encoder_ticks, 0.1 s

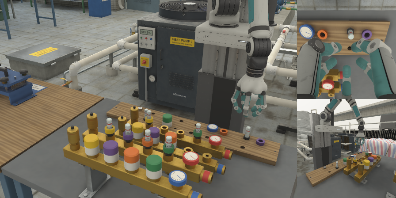R joints -31 36 115 0 28 -6, 465 241 157, 0 0 -100, 80 60 0, 41, tips 0 -28 146, 27 -9 147, 17 23 147, -16 23 147, -27 -9 147. Torso joints 868. Base. Camera 1520 390 712, -78 -43 -45, -49 87 0
1699,2463,3356,2043,2372,1985,41,0,-28,146,27,-9,147,17,23,147,-16,23,147,-27,-9,147,868,0,0,2048

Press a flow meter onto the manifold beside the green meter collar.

1679,2503,3357,2050,2330,1998,41,0,-29,146,27,-9,147,17,23,147,-16,23,147,-27,-9,147,868,0,0,2048
